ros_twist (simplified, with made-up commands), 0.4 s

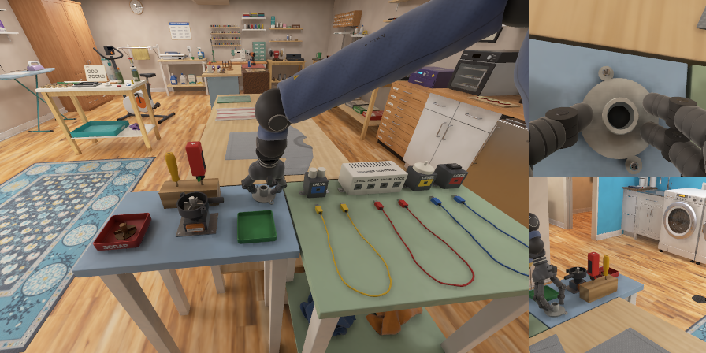R 752 -32 42, 45 6 -89, 15 -99 1, 45, tips 0 -35 176, 15 33 178, -15 33 178. Base. Camera 145 -8 500, 83 -4 -56, -5 -100 0

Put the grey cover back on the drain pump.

twist: {linear: {x: 0.001, y: -0.002, z: 0.001}, angular: {x: 0.00, y: 0.00, z: 0.02}}
gripper: {position: 0.033}
thumb: {thumb_x: 0.000, thumb_y: 0.017, thumb_z: 0.000}
index: {index_x: 0.000, index_y: -0.019, index_z: 0.000}
middle: {middle_x: 0.000, middle_y: -0.017, middle_z: 0.000}
cmd_vel: {linear: {x: 0.000, y: 0.000}, angular: {z: 0.000}}
